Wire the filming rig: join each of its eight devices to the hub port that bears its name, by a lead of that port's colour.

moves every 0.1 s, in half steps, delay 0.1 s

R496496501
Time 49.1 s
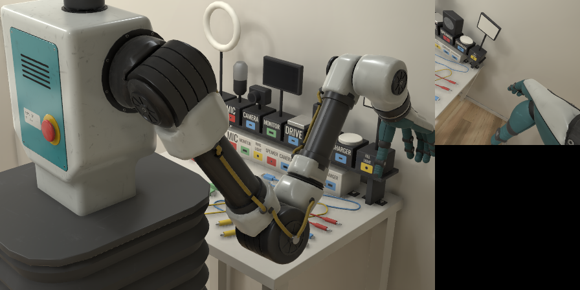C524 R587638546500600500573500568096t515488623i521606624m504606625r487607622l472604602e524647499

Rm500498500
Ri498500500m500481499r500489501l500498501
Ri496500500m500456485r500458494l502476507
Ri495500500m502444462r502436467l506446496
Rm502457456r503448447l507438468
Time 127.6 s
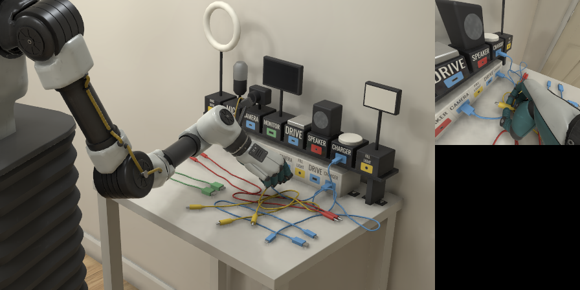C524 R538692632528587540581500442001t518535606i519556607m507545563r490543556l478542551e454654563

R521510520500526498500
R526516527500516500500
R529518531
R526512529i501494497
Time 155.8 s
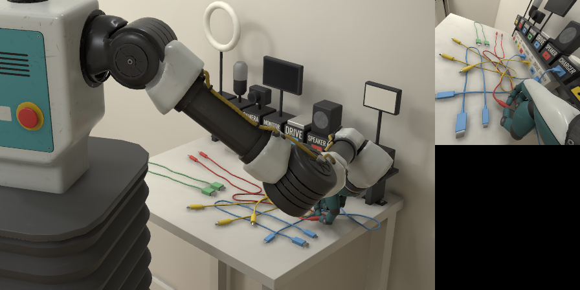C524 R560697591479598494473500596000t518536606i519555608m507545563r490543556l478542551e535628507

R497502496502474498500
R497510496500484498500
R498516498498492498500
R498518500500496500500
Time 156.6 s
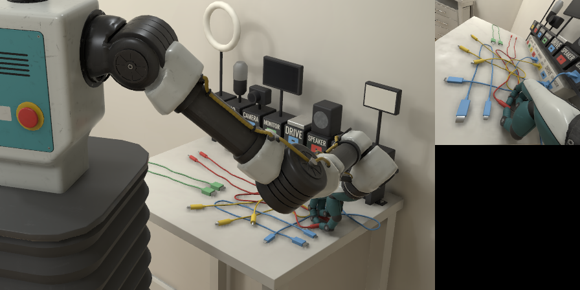C524 R560701591481598491457500590000t518536606i519555608m507545563r490543556l478542551e532632516

hold
Rt500503499i501497498
R498498500t500500499i500500501
Rt500498500i500502500
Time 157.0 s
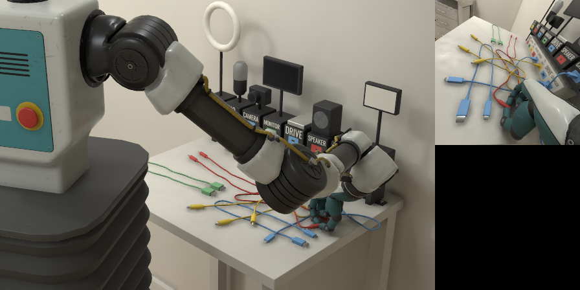C524 R560701590481598491457500590000t518535606i519555608m507545563r490543556l478542551e532632516

R498496500t500496500i499504500
R498488500t500491501i499511499m500499503r500499502l500499501
R498470500t499491502i498511500m500499506r500496503l501498505
R496460501500506500500t499496500i499506500r500499505l500499503
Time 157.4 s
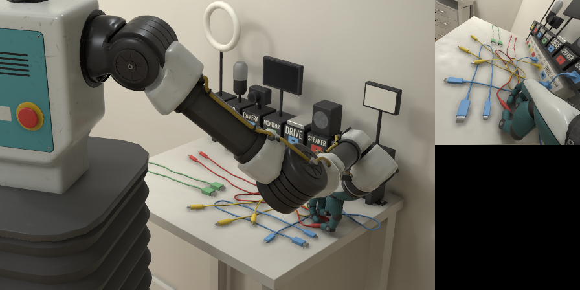C524 R560700591481598491457500590010t518529606i518563607m507545564r490542557l478542552e533631516

R493462504500516500500t500501499m500500506r500499503l501498505
R491472504500526500500t500502499m500500506r500501505l500499504
R489480506498532502500m500499505
R487486509498536502500r500501503
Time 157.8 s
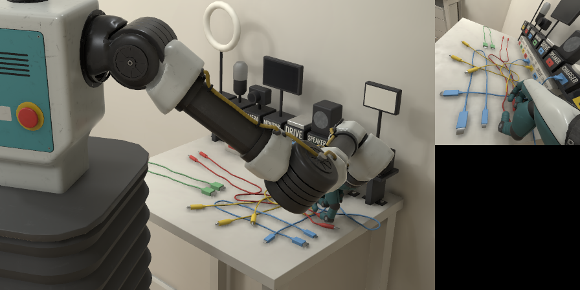C524 R559694591480598493470501595013t518528606i517566608m507544572r490541562l478539557e536627509

R488486511500536502500r500500502l501500501
R487486509500536502500l501500501
R487486509500536502500
R487488509500538502500r500499501
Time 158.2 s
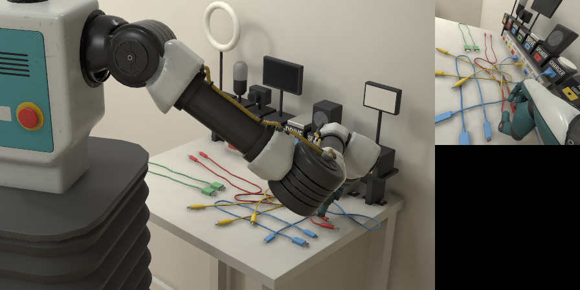C524 R557691594477597498496501600012t518528606i517566608m507543574r490541565l479539559e537624501

R486486509500538502500m500500501
R486486509500536502500
R488486511500536502500
R488488511500536502500
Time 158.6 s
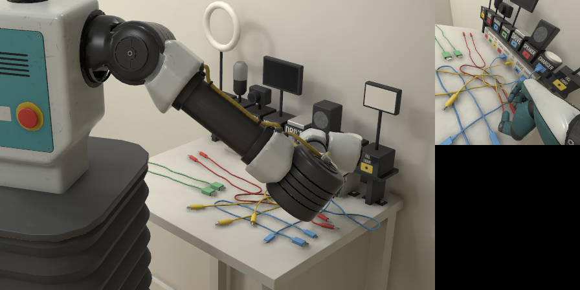C524 R554689596476597505523501597012t518528606i517566608m507543574r490540566l479539559e536623496

R486488509500536502500
R486486509502536502500
R488486511502534502500
R489490508500528502500
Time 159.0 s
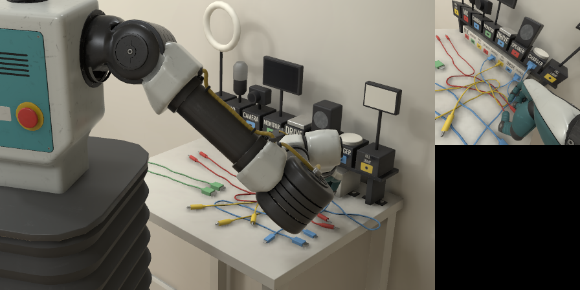C524 R552686598477597513548500588012t518528606i517566608m507543574r490540566l479539559e531627493

R493492506500520500500
R495494505500514500500
R496496503
hold
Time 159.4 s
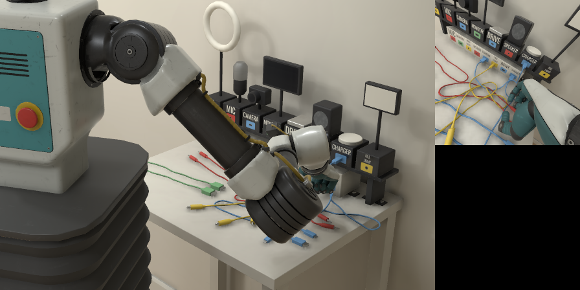C524 R551685599478596516559500580012t518528606i517566608m507543574r490540566l479539559e527631493

hold
B502503500
B507511500
B513522499
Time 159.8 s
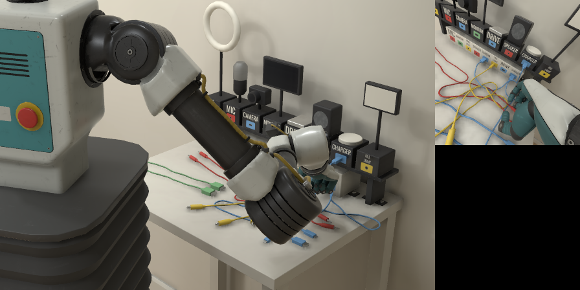C524 R551685599478596516559500580012t518528606i517566608m507543574r490540566l479539559e527632493

B520533499
B526542499
B531548498
B533552498
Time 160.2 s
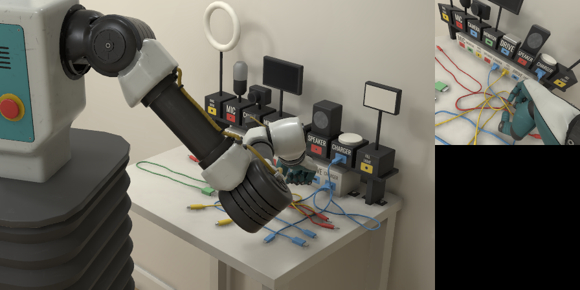C524 R538685612479596516560500580012t518528606i517566608m507543574r490540566l479539559e516633504

B533553498
B532552498
B529547498
B525540499
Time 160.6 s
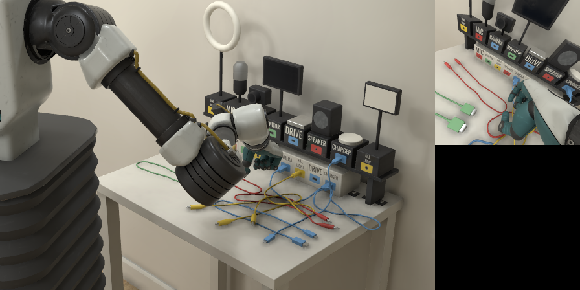C524 R520685631479596516560500580012t518528606i517566608m507543574r490540566l479539559e498632523

B519531500
B513520500
B506509499
hold
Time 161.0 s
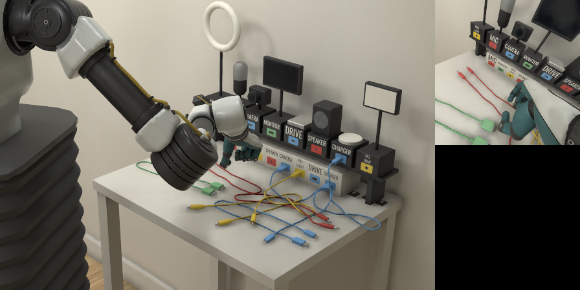C524 R510685641479596516560500580012t518528606i517566608m507543574r490540566l479539559e487631535

hold
hold
hold
hold
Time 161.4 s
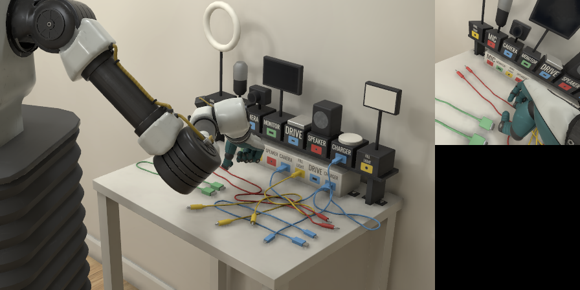C524 R512686640478596516560500580012t518528606i517566608m507543574r490540566l479539559e486631535

hold
hold
hold
hold
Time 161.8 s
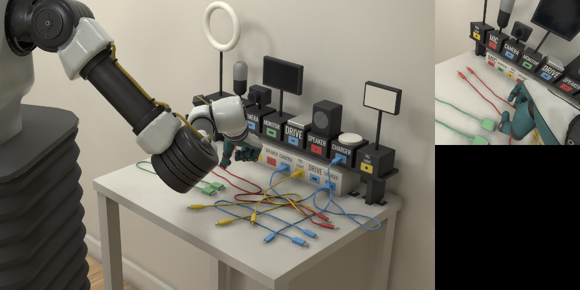C524 R511685641479596516560500580012t518528606i517566608m507543574r490540566l479539559e486632535

hold
R501498496500506500500t500502500i500498500
R506498491500514500500t500506498i501494498m500500498r500500498l500500499
R511498483500522502500t500503499i501497499m500500499r499500500l500499500
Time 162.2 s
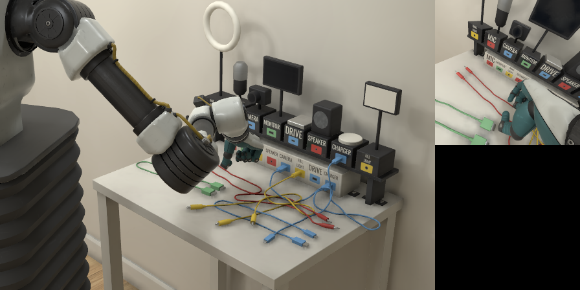C524 R512685640479596517563500578011t518529606i517565608m507543574r490540566l479539559e486631534

R514498479502528502500t500500501i500501500m499500500r500500501l500500501
R518500476502534500500l500500501
R519500474502536500500t500498501i499502501
R519500472502538502500
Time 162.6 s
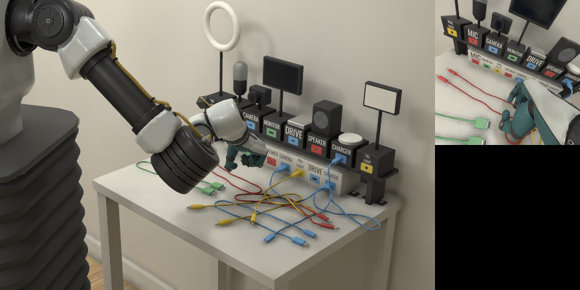C524 R516686635483596522578500562009t518530607i518565607m506543574r490540566l479539560e486630531

R519500474502538502500
R521500473500538502500
R521500473500536500500
R519500474502536500500
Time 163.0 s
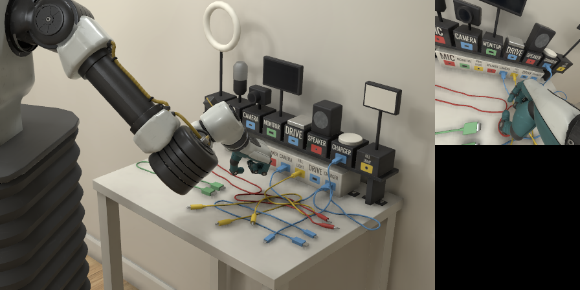C524 R520686629488595528592500539010t518529606i517565608m506543574r490540566l479539560e486628528

R519500474502538500500
R521500473502538500500
R519500474502536500500
R519500474502538500500
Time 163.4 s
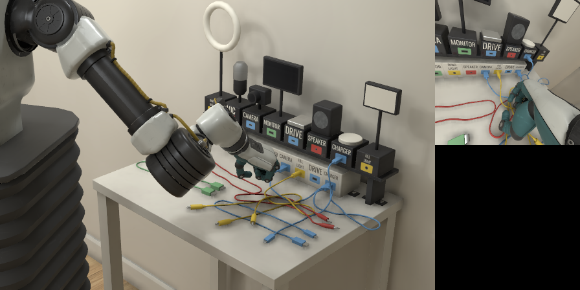C524 R525687623496595532599500512010t518529606i517565608m506543574r490540566l479539560e484629527

R519500474502538500500
R521500473502536500500
R521500475502536500500
R519500476502538500500
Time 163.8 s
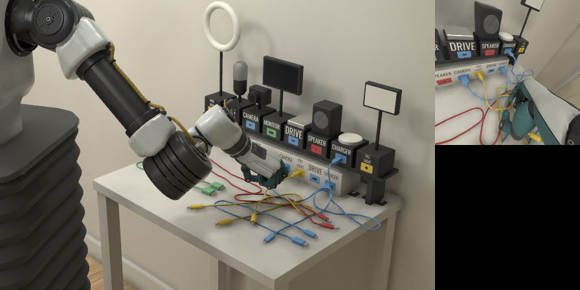C524 R530687617505594533599500485010t518529606i517565608m506543574r490540566l479539560e483631527

R519500474500538500500
R519500474500536500500
R519500476502536500500
R519500474502538498500
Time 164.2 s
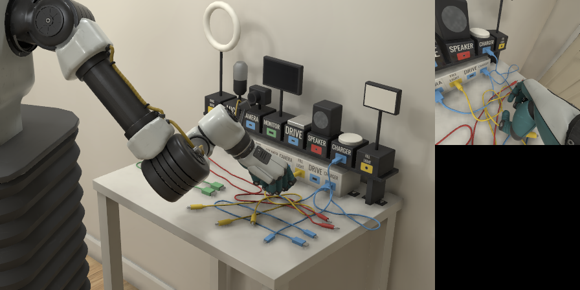C524 R535688611514594532591500458010t518529606i517565608m506543574r490540566l479539560e482633529

R519500476502538498500
R521500475500538498500
R521498475500536500500
R519500474502536500500
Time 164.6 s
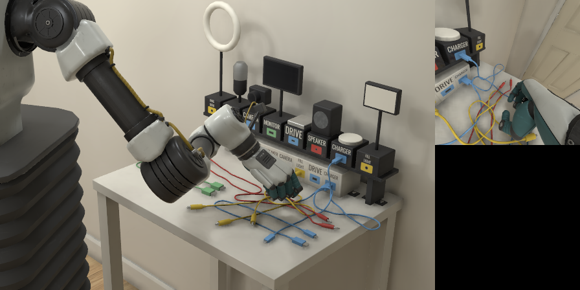C524 R540688605524593527576500435010t518529606i517565608m506543574r490540566l479539560e481636533

R519500476502536498500
R518502478500536498500
R516502480500534498500
R515504483502534498500
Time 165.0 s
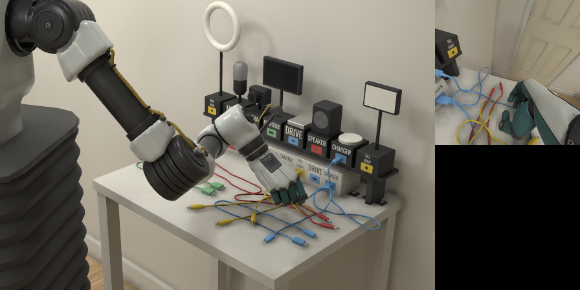C524 R545689600531593521556500417010t518529606i517565608m506543574r490540566l479539560e482637537

R513506483502532498500
R513506483500532498500
R513504483500532498500
R513504483500532498500
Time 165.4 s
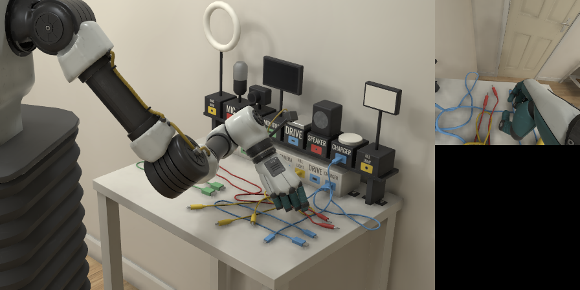C524 R549691596537592514535500406010t518529606i517565608m506543574r490540566l479539560e481639543

R513506483500532498500
R513506483500532498500
R513504485500530498500
R510502488500524498500
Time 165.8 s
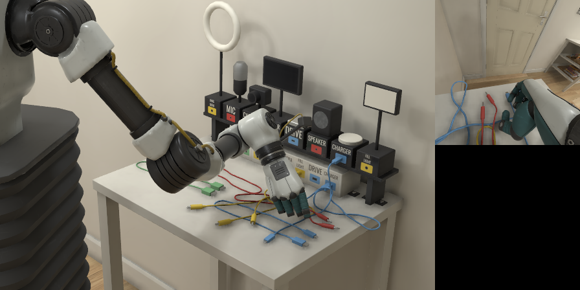C524 R552692592540592505512500401010t518529606i517565608m506543574r490540566l479539560e482640550

R506500491500518498500
R503500495500510500500
R500498498
hold
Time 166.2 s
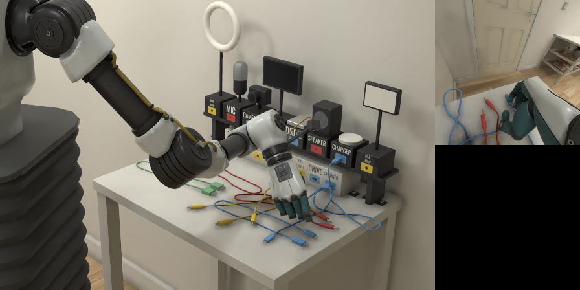C524 R554693590540591500500500400010t518529606i517565608m506543574r490540566l479539560e483640554

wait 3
R500496500
hold
R500494500
hold
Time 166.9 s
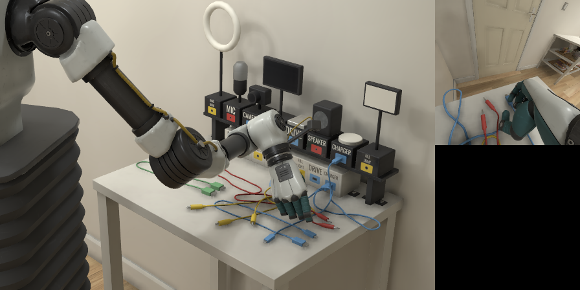C524 R554693590540591500501500400010t518529606i517565608m506543574r490540566l479539560e483640554

R498496500
hold
R506502501t500498500i500501500
R522508499501502504500
R533514501501504506500
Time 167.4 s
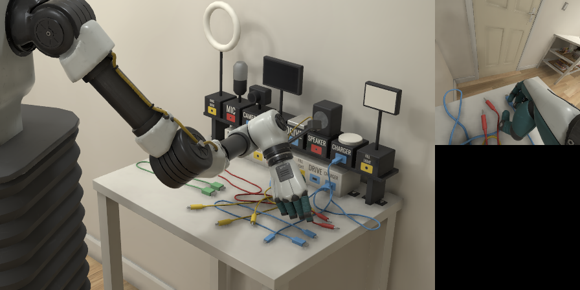C524 R554693590540591500501500400010t518529606i517565608m506543574r490540566l479539560e483640555

R539518500499504506500
R529522500499502506500
R512524500
R505522497
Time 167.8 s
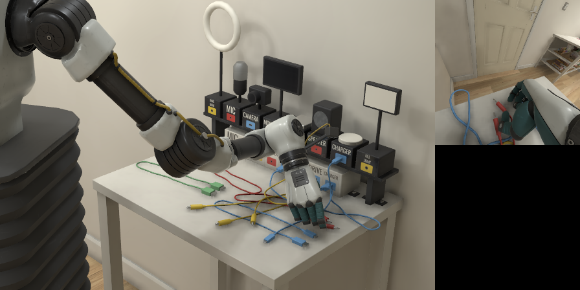C524 R562698590536593499498500400012t518528606i518566608m506543574r490540566l479539560e484639564

R509514494
R509512492
hold
hold
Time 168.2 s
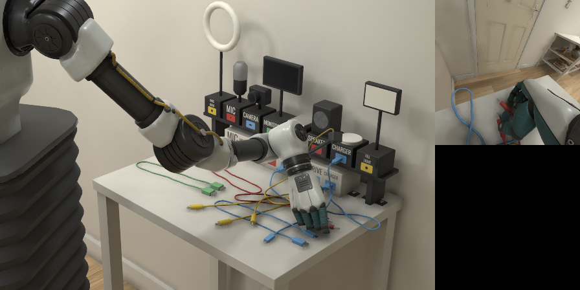C524 R564700589536593501499501400012t518528606i518566608m506543574r490540566l479539560e484638567

Rt499500501
hold
Rt498499502
Rt497499502
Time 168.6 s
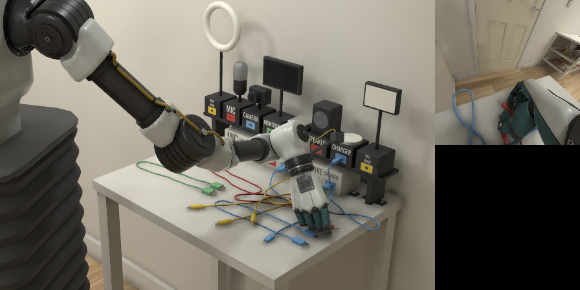C524 R564700589536593501499502400011t519529605i518566608m506543574r490540566l479539560e485638566

Rt497498502i500501500
R496506501t496493502i499504500
R498500500500500500500
R498498502t496492502
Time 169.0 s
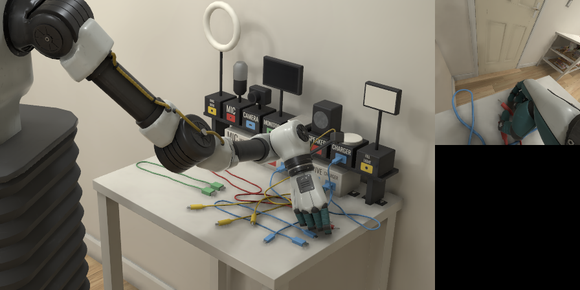C524 R564700589536593501499502400012t518528606i517567608m506543574r490540566l479539560e485638566

Rt497494501
R494490501
R494474499
R504456491t500499500
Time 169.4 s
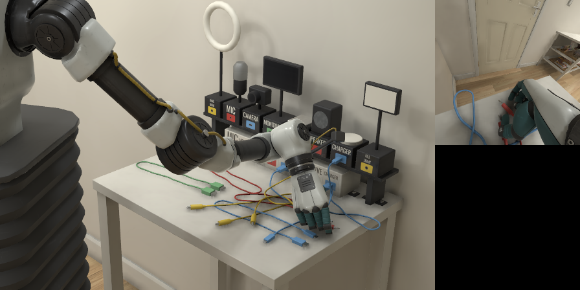C524 R565699589536593502499503400020t515521607i517570608m506543574r490540566l479539560e485638564

R518446480t502502499
R530440465t502503499
R538436457t502503499
R543432452
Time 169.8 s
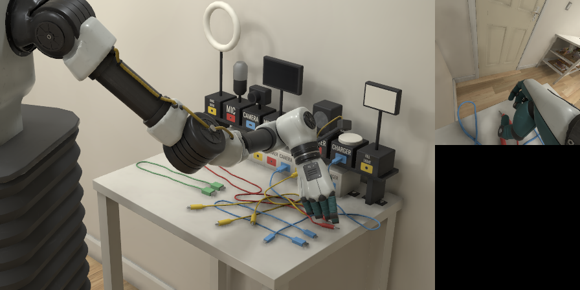C524 R568690585536593501499502400020t516522607i517570608m506543574r490540566l479539560e490633558

R543432452
R540434457
R535442462
R530450467
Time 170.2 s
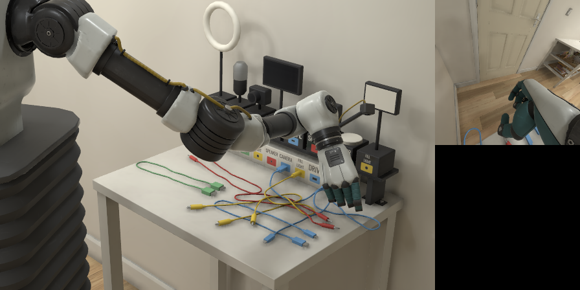C524 R578676575536593501499502400018t517523606i517570608m506543574r490540566l479539560e499621549

R521460475
R513472483
hold
hold
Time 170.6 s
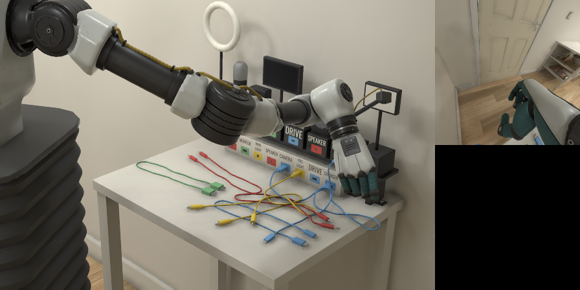C524 R584669570536593502499502400018t517523606i517570608m506543574r490540566l479539560e503612545

hold
hold
hold
R493496497
hold
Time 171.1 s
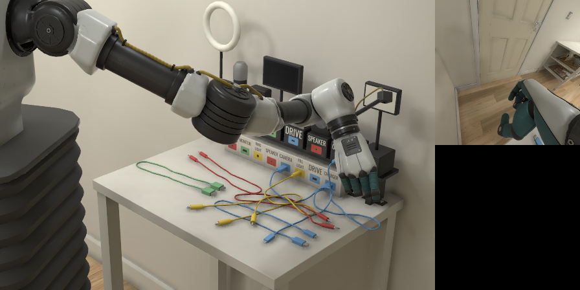C524 R584669570536593501499502400018t517523606i517570608m506543574r490540566l479539560e503612545

hold
hold
hold
B498497500
B495492500
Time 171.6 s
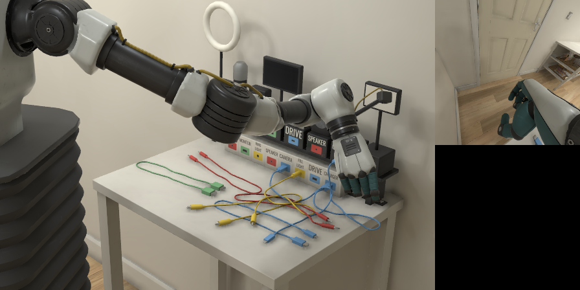C524 R584669569536593501499502400018t517523606i517570608m506543574r490540566l479539560e503611544

B492486501
B490481501
B487477501
B485473500
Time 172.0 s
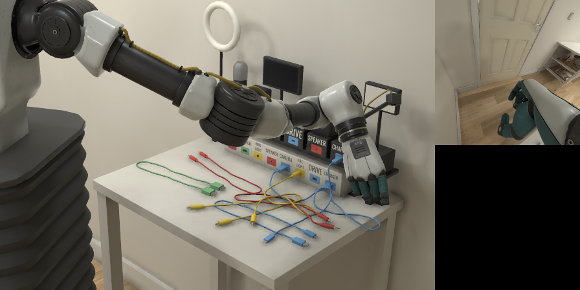C524 R589669565536593501499502400018t517523606i517570608m506543574r490540566l479539560e507611540

B484470501
B483468501
B481467501
B481466501
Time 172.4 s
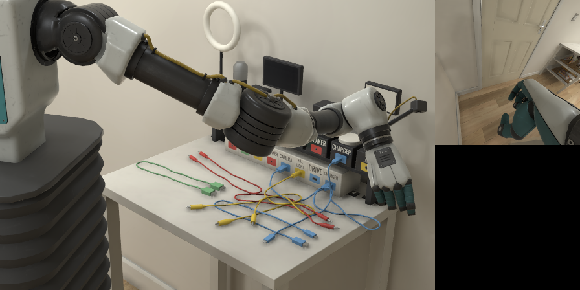C524 R600669555536593501499502400018t517523606i517570608m506543574r490540566l479539560e518611531

B482467501
B483469501
B485472501
B487475501
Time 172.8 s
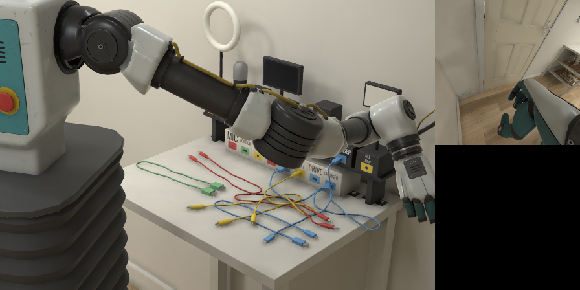C524 R611669544536593502500502400018t517523606i517570608m506543574r490540566l479539560e530611520

B489480500
B491485500
B494490500
B497495500
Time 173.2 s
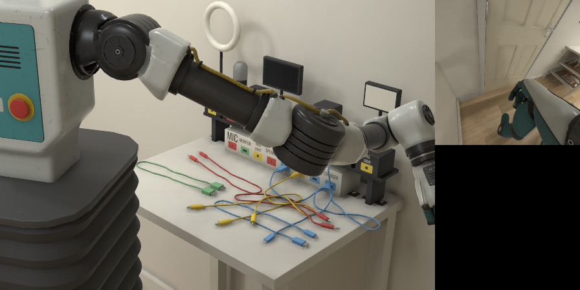C524 R618669538536593502500502400018t517523606i517570608m506543574r490540566l479539560e537611512

hold
hold
hold
R496498501500498502500
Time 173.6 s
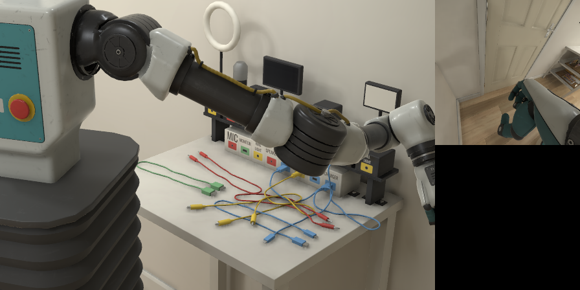C524 R618668538536593502500502400018t517523606i517570608m506543574r490540566l479539560e538611511

R496502503501494504500
R494506509504488507500
R491510518504482511500
R489510525505476513500
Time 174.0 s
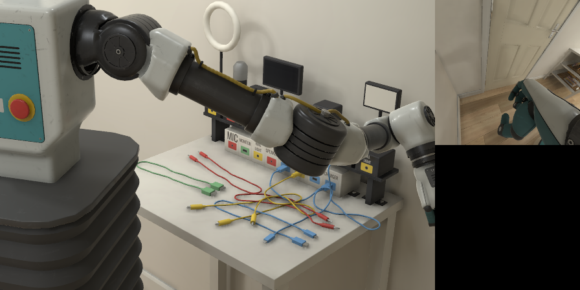C524 R618670539532595505506504400018t517523606i517570608m506543574r490540566l479539560e538611511

R484516532508472517500
R481518537508466519500
R478522541509460523500
R473522546509454523500
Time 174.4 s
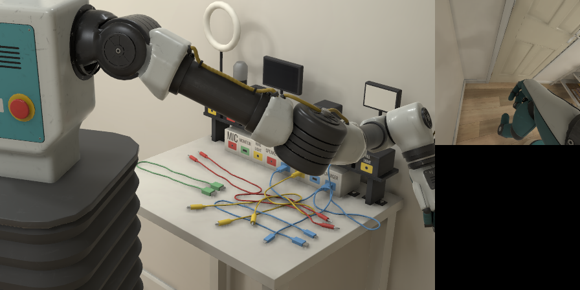C524 R614675547517597516527511404018t517523606i517570608m506543574r490540566l479539560e538610510

R468522552511450524500
R464522554513446524500
R459520557515442523500
R453518559517438521500
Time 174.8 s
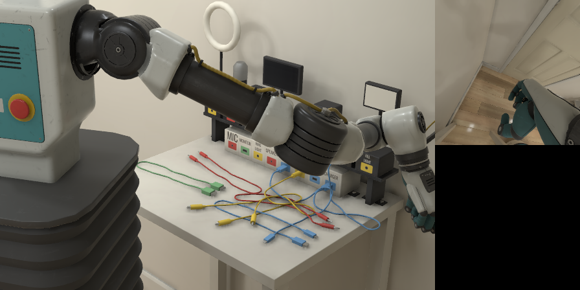C524 R607681559491596525558526422018t517523606i517570608m506543574r490540566l479539560e538610509

R449516560516436519500
R445514558518434517500
R440510557519432514500
R438506556523432512500
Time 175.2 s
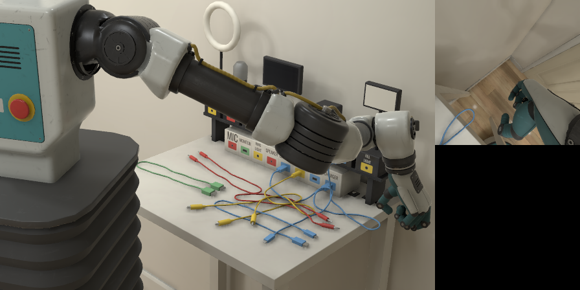C524 R595685571465590526582543461018t517523606i517570608m506543574r490540566l479539560e539608508

R438504554524434509500
R437500552526434505500
R436498548525434503500
R437496543526440499500
